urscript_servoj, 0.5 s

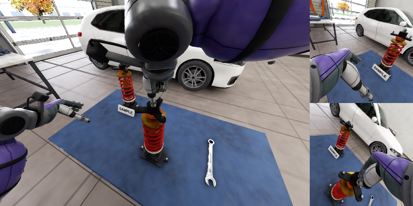R joints 152 15 -96 117 82 -83 99, 429 64 1067, -1 1 -100, 100 8 -1, 6, tips 13 31 124, 17 61 125, 7 45 63, -10 42 56. L joints 19 35 36 138 39 -86 69, 436 372 951, 50 -40 -77, -62 -78 1, 96, tips 15 12 123, 21 -105 124, 4 -106 126, -12 -107 122. Torso joints 378. Base. Camera 185 15 1266, 75 14 -65, 18 -98 0
servoj([2.6542, 0.2691, -1.6681, 2.0423, 1.4344, -1.4482, 1.7260]) # right
rq_move(238) # right
set_thumb([0.013, 0.031, 0.124]) # right
set_index([0.017, 0.061, 0.125]) # right
set_middle([0.007, 0.045, 0.063]) # right
set_ring([-0.010, 0.042, 0.056]) # right
servoj([0.3388, 0.6187, 0.6294, 2.4156, 0.6854, -1.5038, 1.1989]) # left
rq_move(0) # left
set_thumb([0.015, 0.012, 0.123]) # left
set_index([0.021, -0.105, 0.124]) # left
set_middle([0.004, -0.106, 0.126]) # left
set_ring([-0.012, -0.107, 0.122]) # left
set_torso([0.378])
set_base([0.000, 0.000, 0.0000])

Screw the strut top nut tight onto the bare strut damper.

servoj([2.6748, 0.0190, -1.6959, 1.7785, 1.6576, -1.8125, 2.3183]) # right
rq_move(243) # right
set_thumb([0.013, 0.030, 0.124]) # right
set_index([0.016, 0.061, 0.125]) # right
servoj([0.3384, 0.6181, 0.6303, 2.4162, 0.6864, -1.5036, 1.1986]) # left
set_thumb([0.015, 0.013, 0.123]) # left
set_index([0.022, -0.106, 0.124]) # left
set_middle([0.004, -0.107, 0.126]) # left
set_base([0.000, 0.000, -0.0001])
